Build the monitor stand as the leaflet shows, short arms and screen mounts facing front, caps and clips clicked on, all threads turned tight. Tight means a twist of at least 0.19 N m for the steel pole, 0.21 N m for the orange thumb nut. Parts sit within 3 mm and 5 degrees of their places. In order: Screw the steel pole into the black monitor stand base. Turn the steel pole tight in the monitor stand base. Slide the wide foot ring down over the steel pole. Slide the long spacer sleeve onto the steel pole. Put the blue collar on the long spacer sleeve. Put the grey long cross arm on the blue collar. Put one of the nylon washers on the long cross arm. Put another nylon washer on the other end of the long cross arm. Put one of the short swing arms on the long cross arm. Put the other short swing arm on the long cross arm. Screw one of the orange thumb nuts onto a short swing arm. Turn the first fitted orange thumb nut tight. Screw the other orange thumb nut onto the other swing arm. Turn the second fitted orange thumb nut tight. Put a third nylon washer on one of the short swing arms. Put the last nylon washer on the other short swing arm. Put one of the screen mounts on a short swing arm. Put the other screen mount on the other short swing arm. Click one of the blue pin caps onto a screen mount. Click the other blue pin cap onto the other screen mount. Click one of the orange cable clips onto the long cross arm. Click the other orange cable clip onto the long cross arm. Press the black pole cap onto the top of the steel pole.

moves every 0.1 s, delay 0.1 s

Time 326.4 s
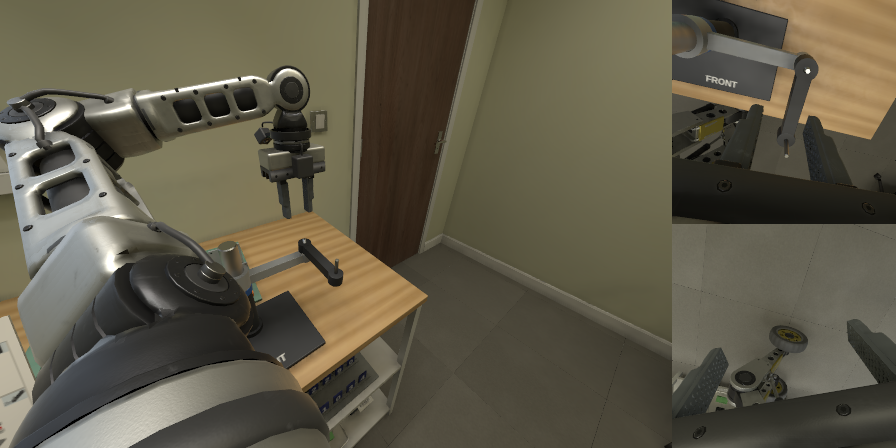C529 R582629134500600500457500410110e524540110 L479554354500600501580500560038e417513323 E555530

hold
hold
hold
hold
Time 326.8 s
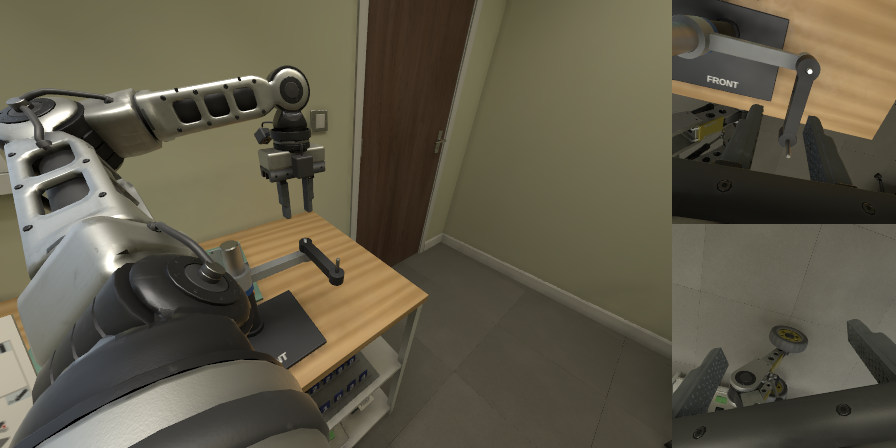C529 R582629134500600500457500409110e523540110 L479554354500600501580500560038e416513322 E555530

hold
R500501500 L500501500
R500506500e500506500 L500506500e500506500
R500514500e500515500 L500514500e500515500
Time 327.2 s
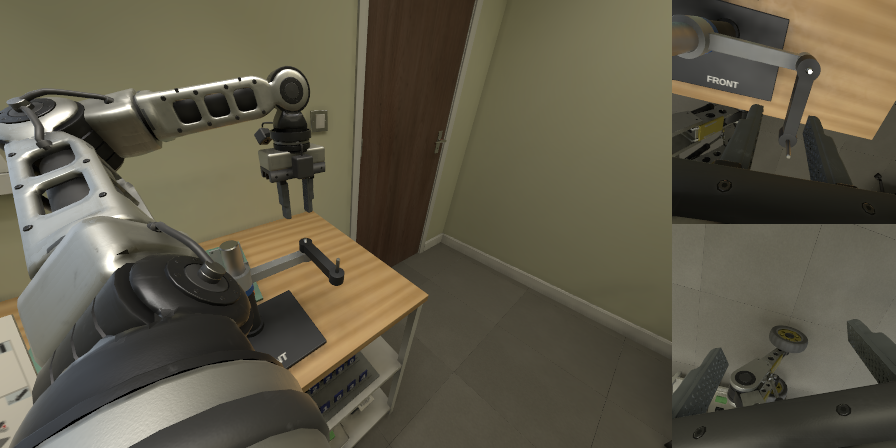C529 R582629134500600500458500409110e523540109 L479554354500600501580500560038e416513322 E555530

R500521500e500521500 L500521500e500521500
R500525500e502522500 L500525500e499522499
R500526500e502522500 L500526500e499522499
R500524500e501522500 L500524500e499522500
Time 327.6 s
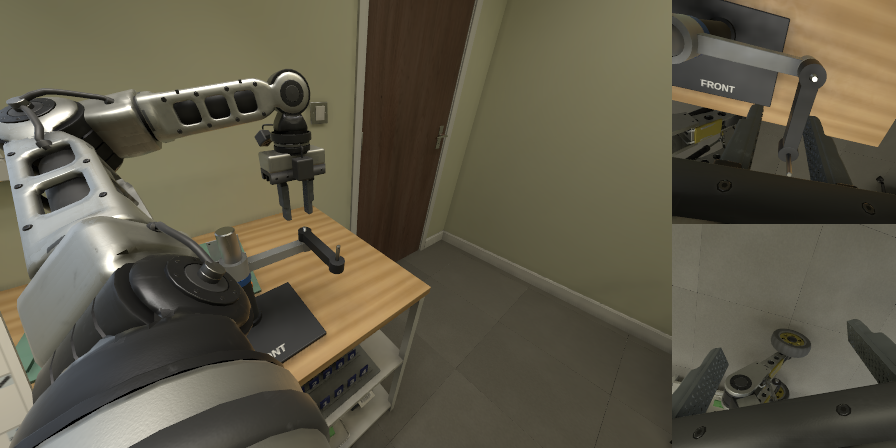C529 R582630134500600500457500409110e524540109 L479555354500600500580500560038e416513322 E555530

R500518500e499520500 L500518500e500520500
R500510500e496516500 L500510500e501517501
hold
hold
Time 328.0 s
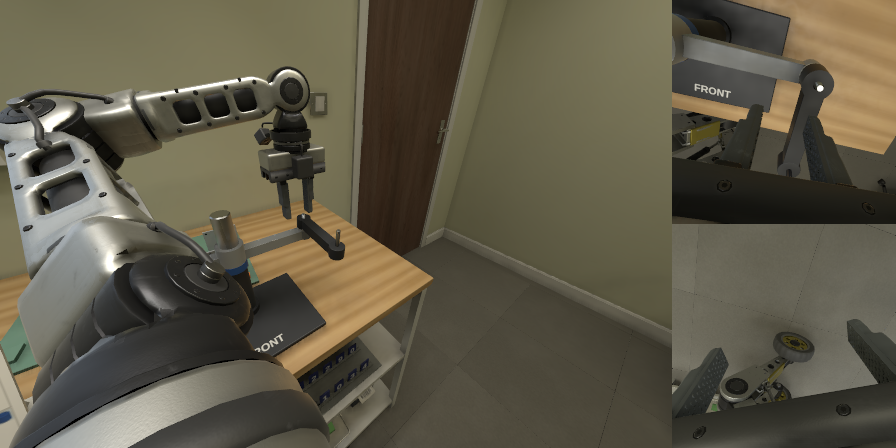C529 R582629134500600500457500409110e523540109 L479553354500600501580500560038e416513322 E555530

hold
hold
hold
L492498501500491500500
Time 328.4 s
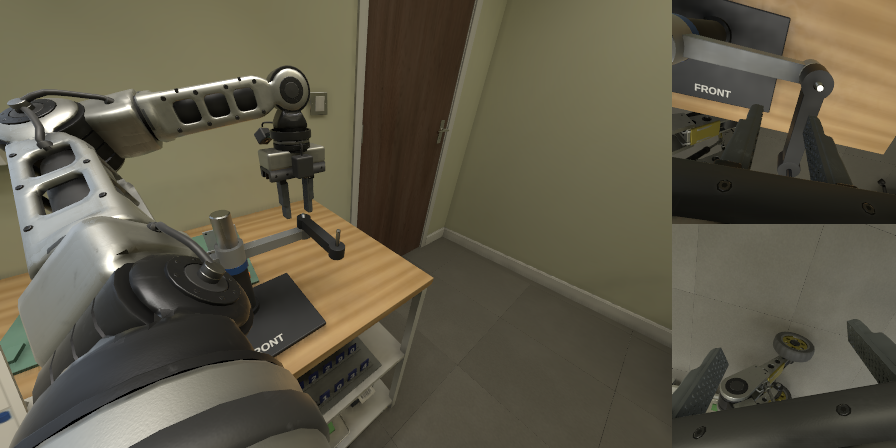C529 R582629134500600500457500409110e523540109 L479554354500600501580500560038e416513322 E555530

L483496503500481500500
L476495504500473500500
L472497504500468500500
L470501504500466500500
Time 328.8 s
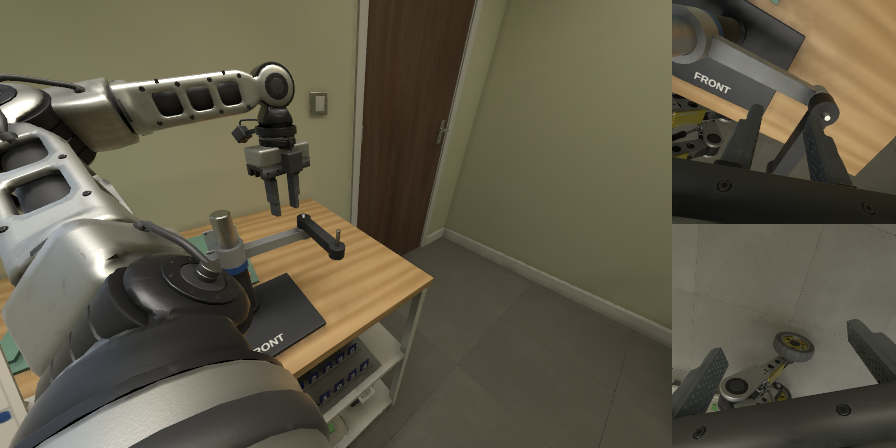C529 R582629134500600500457500409110e523540109 L469552355500600500552500586038e412509314 E555530

L470505505500466500500
L470506505500466500500
L470507504500465500500
L470507504500465501500
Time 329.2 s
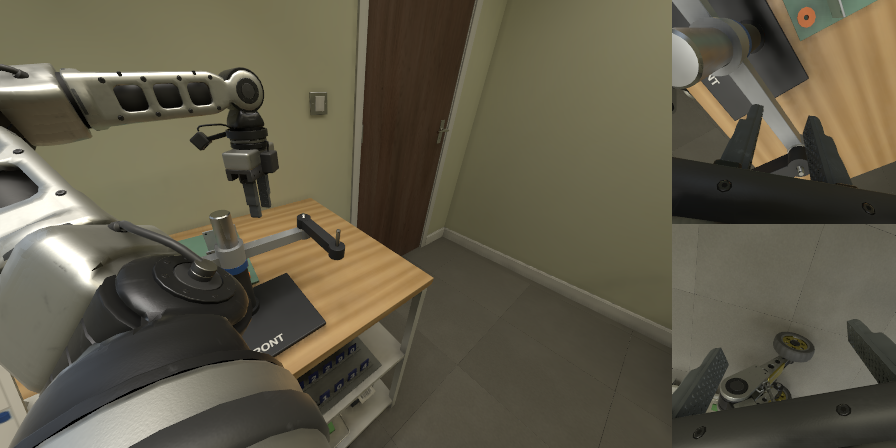C529 R582629134500600500457500409110e523540109 L456555357500600500501500600038e408505304 E555530

L469507505500466501500
L469508505500466500500
L470507504500466500500e495502488
L470507504500466501500e495504491
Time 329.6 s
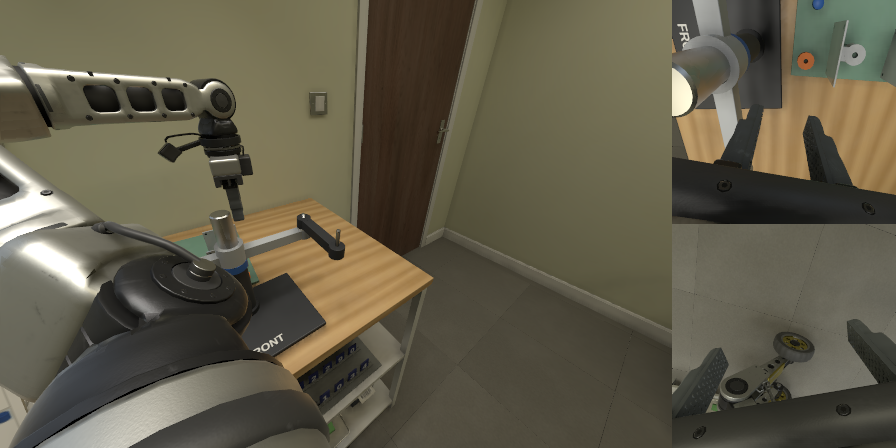C529 R582629134500600500457500409110e523540110 L442558359500600500450500587038e406503297 E555530

L470507505500466500500e494506492
L470509505500466500500e494508494
L470511505500465501500e496505494
L470513505500465501500e498500494
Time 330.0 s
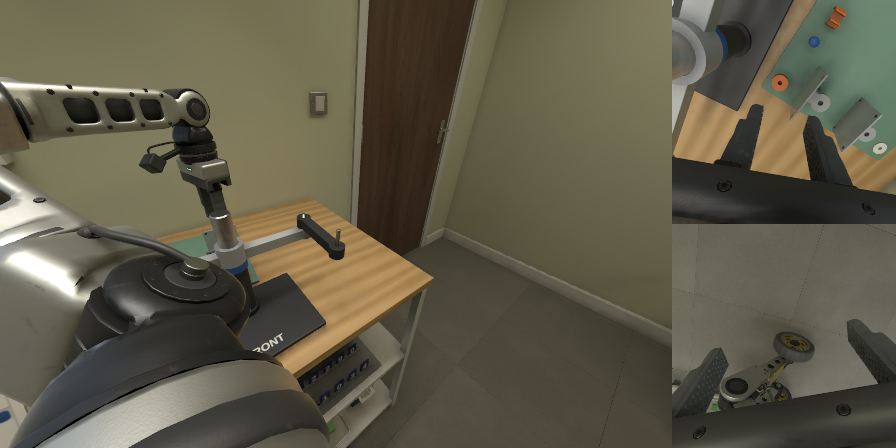C529 R582629134500600500457500409110e523540109 L429562362500600499413500549038e404506294 E555530

L470515504500466500500e499498495
L470516504500466500500
L470516505500466501500
L470517505500466501500
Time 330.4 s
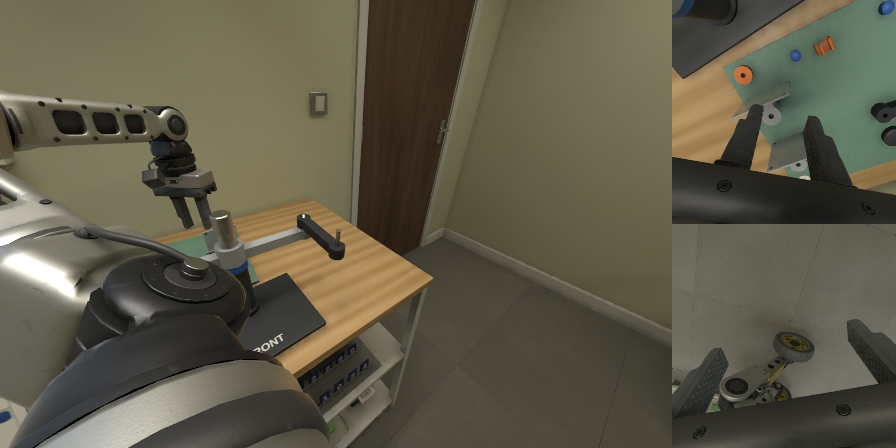C529 R582629134500600500457500409110e523540109 L416569364500600499400500498038e403505293 E555530

L470517504500465500500
L470517505501465500500
L470517505501466501500
L470516504500466501500
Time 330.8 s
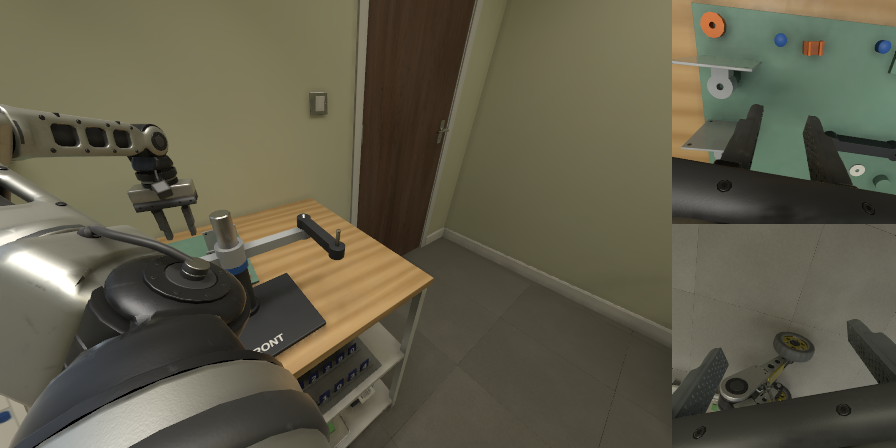C529 R582629134500600500457500409110e523540109 L402577366500600500415500447038e403507295 E555530

L470516504500466500500
L471517505500466500500
L470517505500466500500
L470517505500466501500
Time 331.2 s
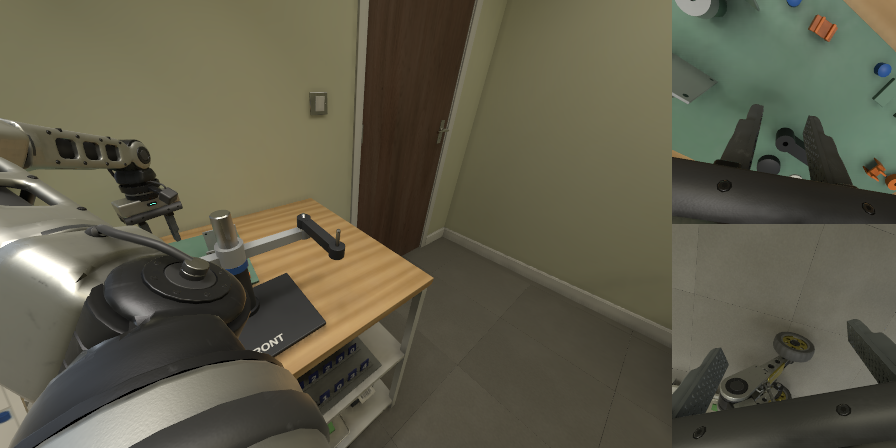C529 R582629134500600500457500409110e523540109 L389584368501600500453500411038e404510300 E555530

L470516505500465501500
L470516505500465501500
L470517504501466500500
L471517504501467500500
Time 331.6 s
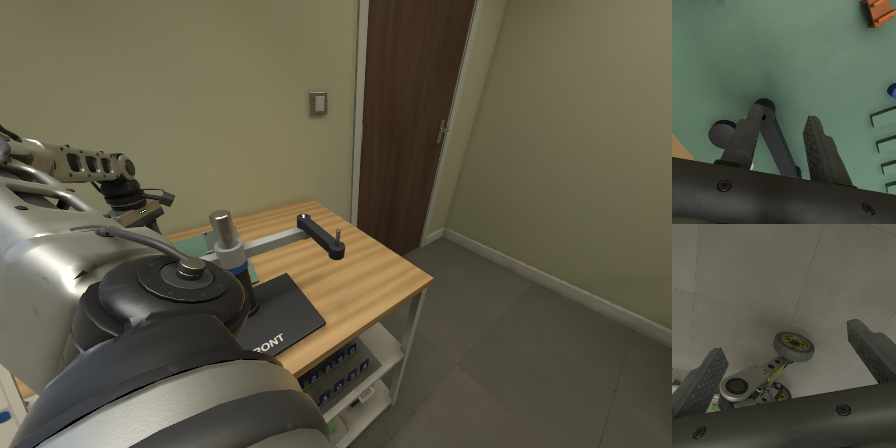C529 R582629134500600500457500409110e523540109 L375592370501600500505500400038e404517307 E555530

L472515505500468501500
L477513504500474501500
L483509503500481500500
L491504501500490500500
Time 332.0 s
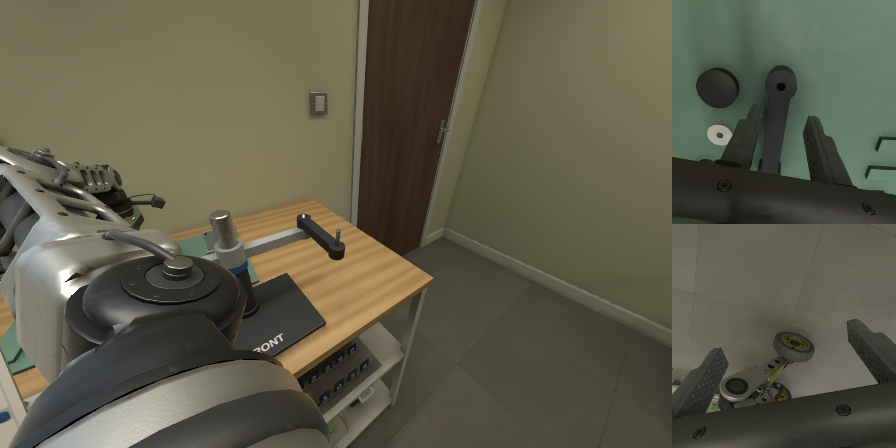C529 R582629134500600500457500409110e523540109 L365597371501600500544500410038e406527314 E555530

L497501500500497501500
L499500500
hold
L500502500
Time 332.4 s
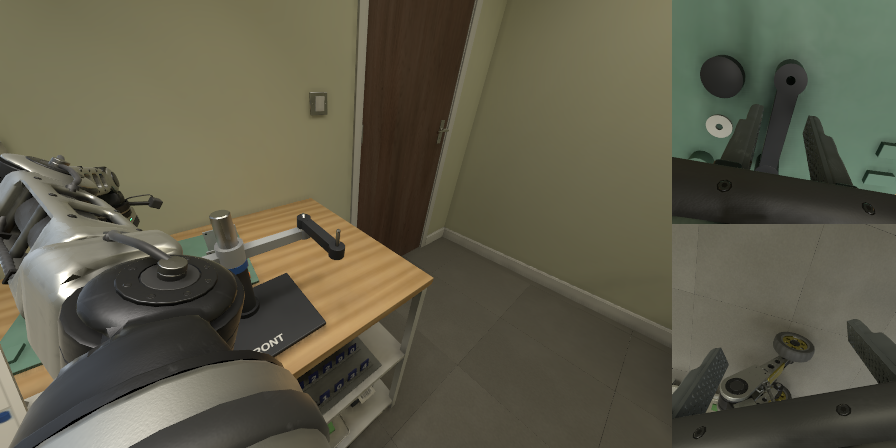C529 R582629134500600500457500409110e523540109 L364598372500600500547500412038e406528315 E555530

L500509500
L500517500
L500520501
L500517500
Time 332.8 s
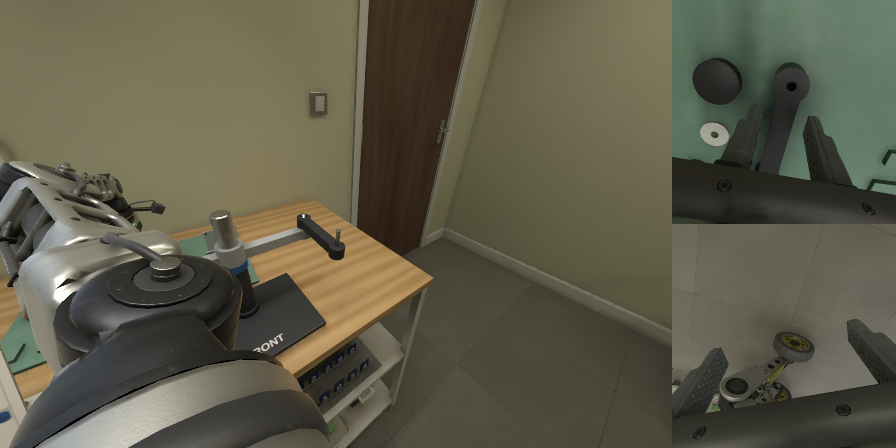C529 R582629134500600500457500409110e523540109 L364604372500600500547500412038e407532316 E555530

L500514500
L500511500
L500507501
hold
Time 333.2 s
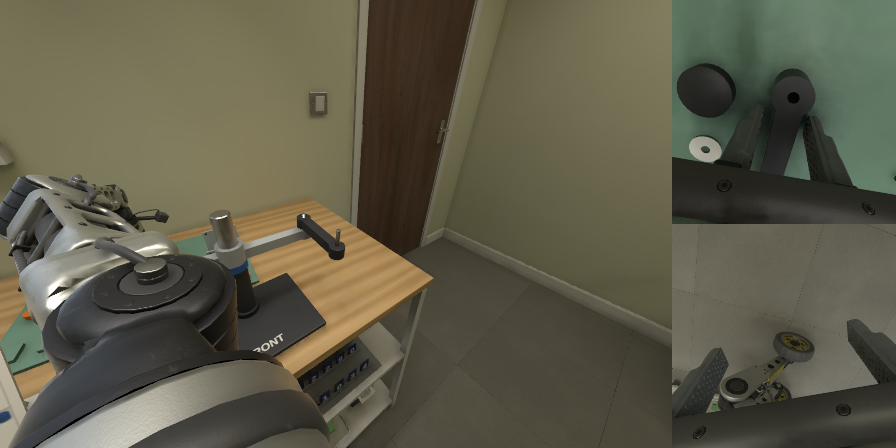C529 R582629134500600500457500409110e523540109 L364609372500600500547500412038e407535317 E555530

hold
hold
L500500500500501500462
hold
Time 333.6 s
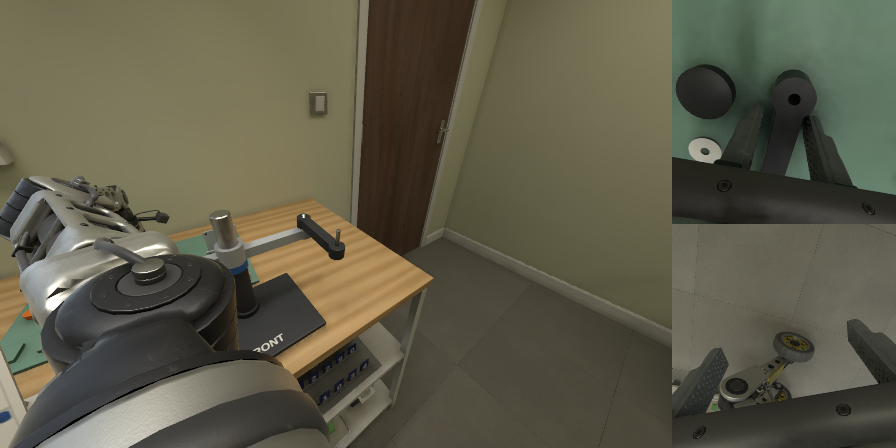C529 R582629134500600500457500409110e523540109 L364609372500600500547500412038e407535317 E555530

L500500500500500500500
hold
hold
hold
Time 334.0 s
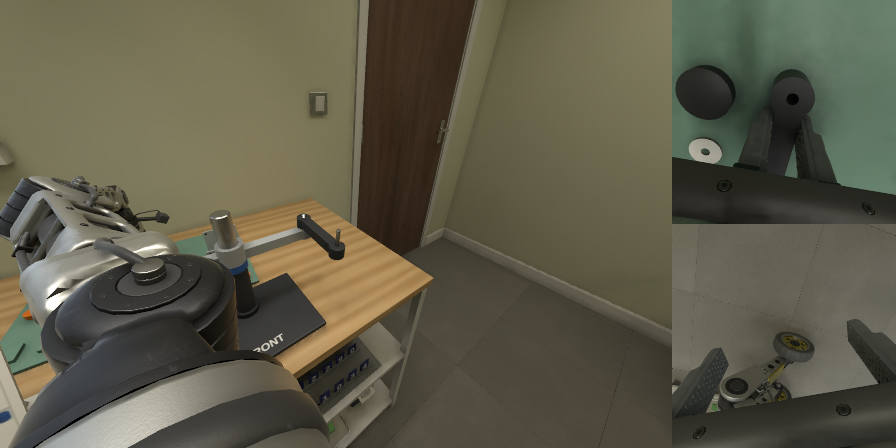C529 R582629134500600500457500409110e523540109 L364609372500600500546500411021e407535317 E555530

hold
hold
L502493499500502500500
L505481498500506500500e497478494
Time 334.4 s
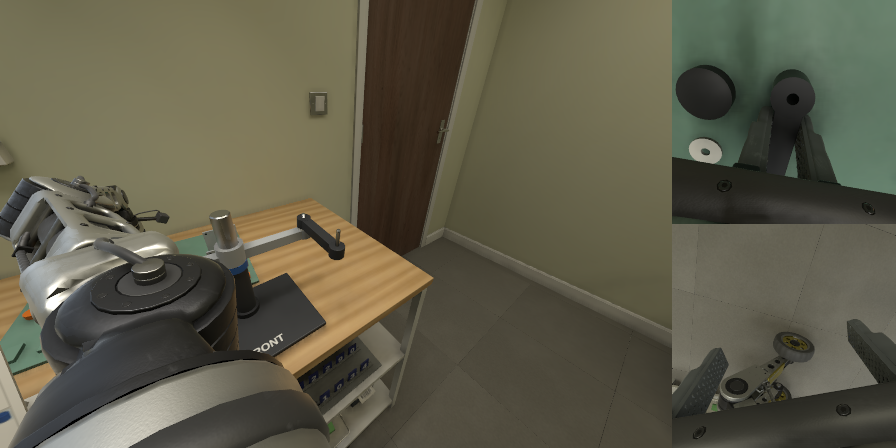C529 R582629134500600500457500409110e523540109 L365608372500600500545500411021e407534316 E555530

L512474497500514500500e496469489
L522475497500524500500e494469483
L528478497500531500500e495471480
L530480496500534500500
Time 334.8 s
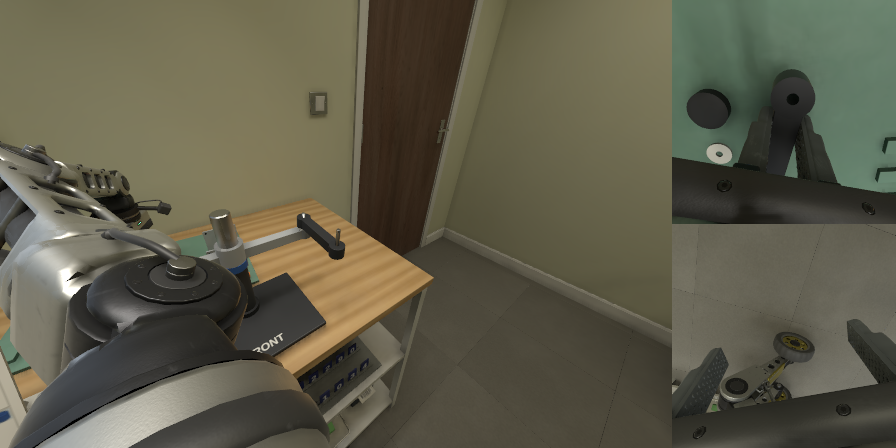C529 R582629134500600500457500409110e523540109 L372598371500600500520500402021e405523311 E555530

L530481495499534500500
L530482496499534499500
L530483496500534499500
L530482496500533500500
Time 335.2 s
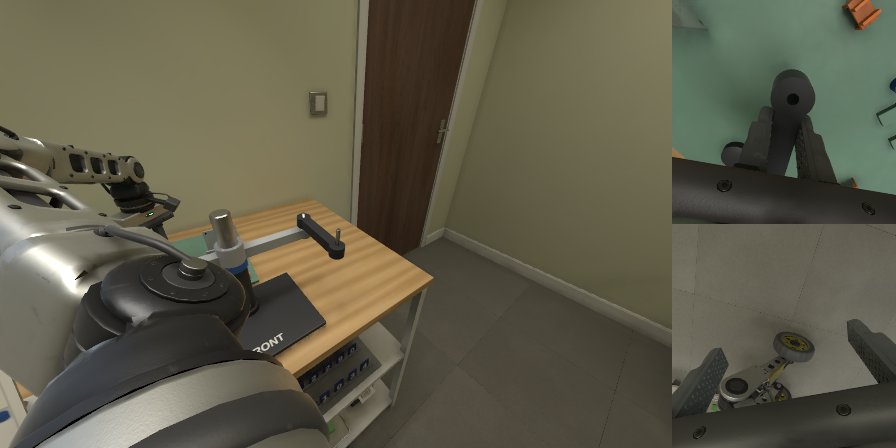C529 R582629134500600500457500409110e523540109 L387589369500600500461500408021e404512302 E555530

L530482496500533500500
L530482496500534500500
L529484495500534499500
L529486495499533500500
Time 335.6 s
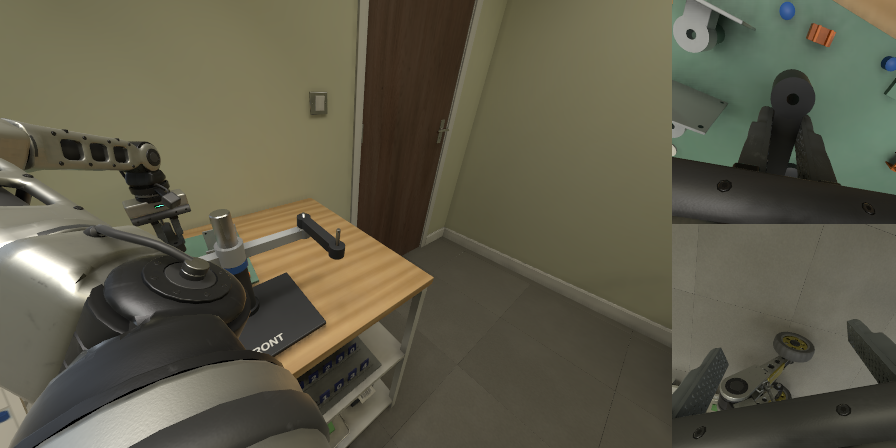C529 R582629134500600500457500409110e523540109 L400581367500600500420500440021e403508297 E555530

L530491496499533500500
L530497497500534500500
L530502496500533499500
L529504496500532499500
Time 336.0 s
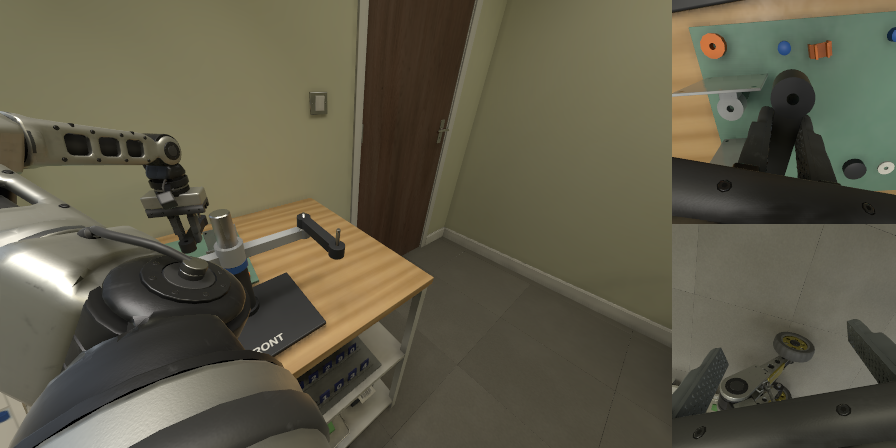C529 R582629134500600500457500409110e523540109 L413580365500600500401500487021e403508295 E555530

L525503497500529500500
L520503498500522500500
L513502498500514499500
hold
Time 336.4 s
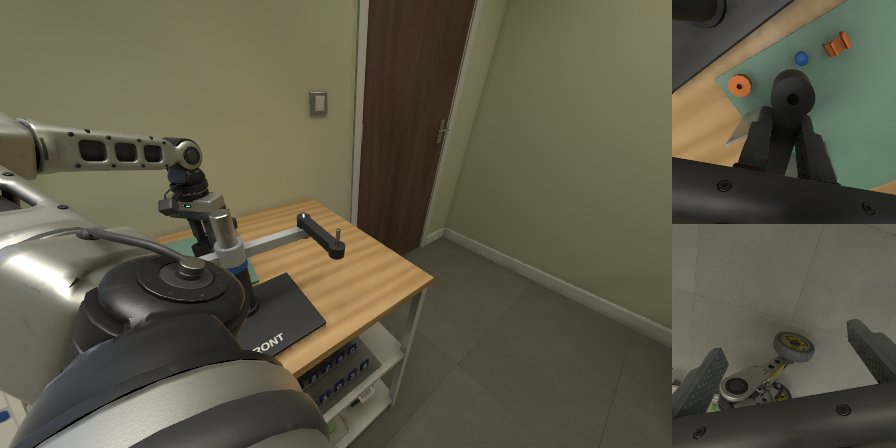C529 R582629134500600500457500409110e523540109 L422581363500600499402500522021e402510296 E555530

L501499500501501500500
hold
hold
R500498500e501497500 L499497500e501496501
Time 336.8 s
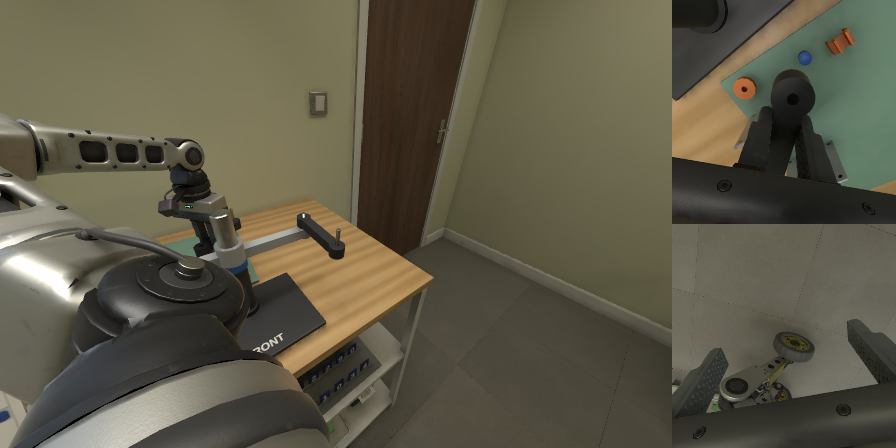C529 R582629134500600500457500409110e523540109 L422581364500600500403500523021e402510296 E555530

R500492500e501490500 L499491500e501489501
R500484500e500483500 L500483500e500483500
R500478500e499479500 L500477500e500479500
R500474500e499477500 L500474500e500478499
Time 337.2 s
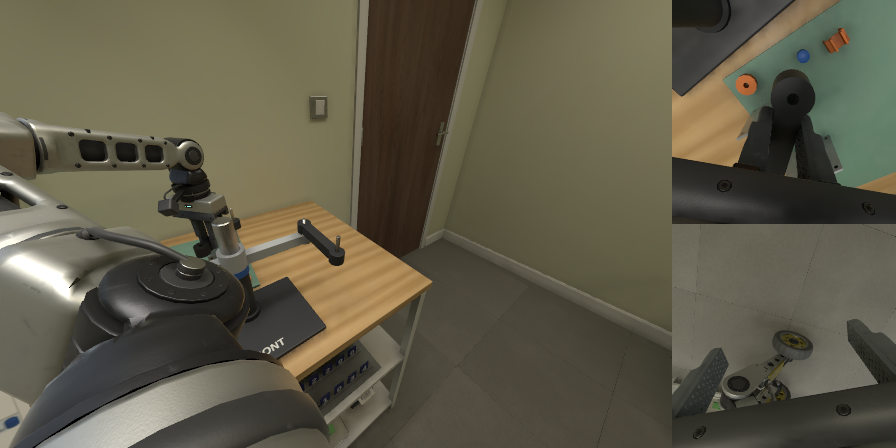C529 R582628134500600500457500409110e523541109 L422581364500600500403500523021e403511296 E555530

R500476500e499477500 L500476500e500478500
R500479500e500478500 L500478500e500478500
R500483500e501480500 L500482500e500479501
R500490500e502486500 L500489500e500485501
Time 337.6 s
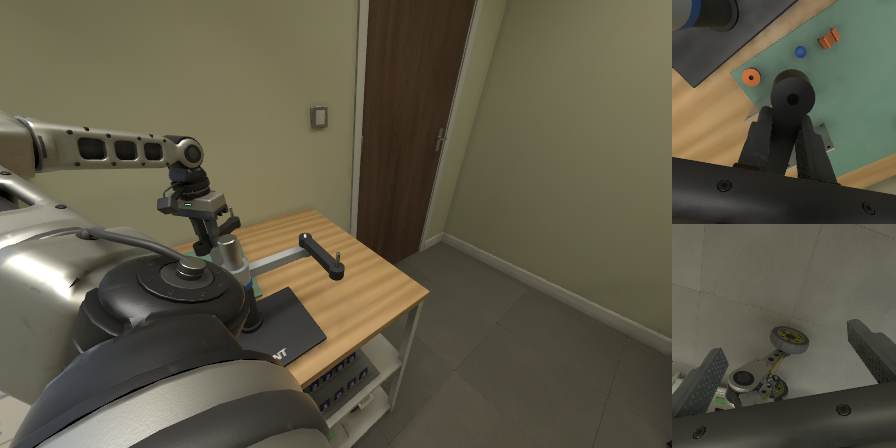C529 R582628134500600500457500410110e523540109 L422580364500600500403500523021e403509296 E555530

hold
hold
hold
hold
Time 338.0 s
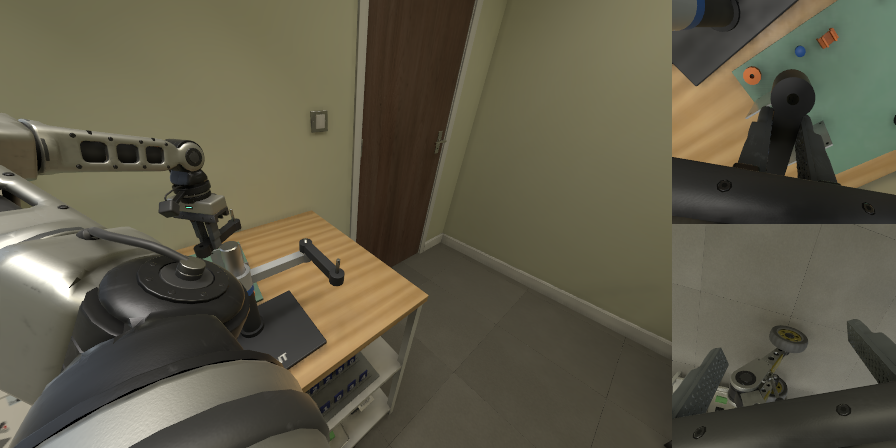C529 R582629134500600500457500409110e523540109 L422581364500600500403500523021e403509296 E555530

hold
B496500501
B483500503
B468500506
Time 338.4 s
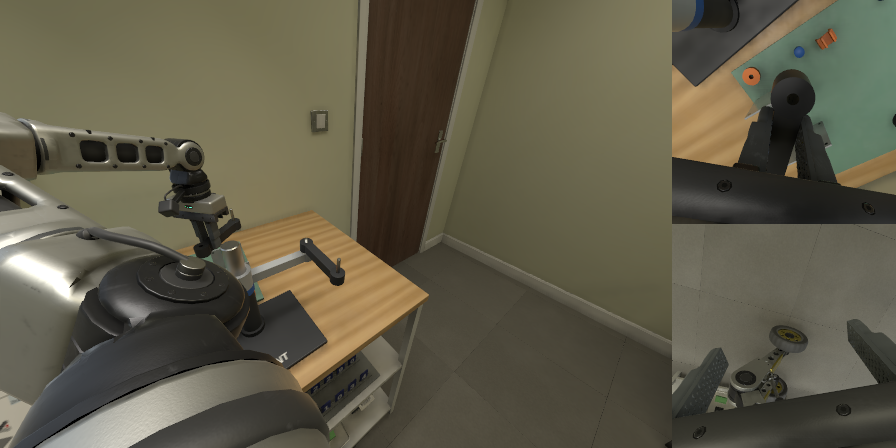C530 R582629134500600499458499409110e522540109 L422581363499600500403500523021e402509296 E555530

B459500507
B461500507
R501500500 L501500500 B472500505
B487500502
